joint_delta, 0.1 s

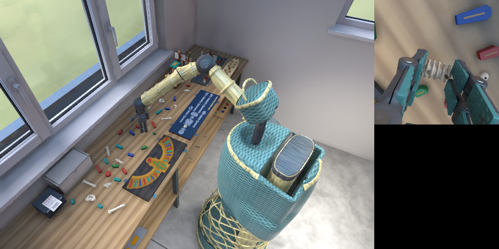R joints 120 3 44 84 -47 -56 0, 797 103 64, 1 1 -100, 82 -58 0, 36. Torso joints 522. Base. Camera -178 785 1348, 44 -52 -73, -76 -65 1

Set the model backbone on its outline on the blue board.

R536538483562498517551495 B500500500
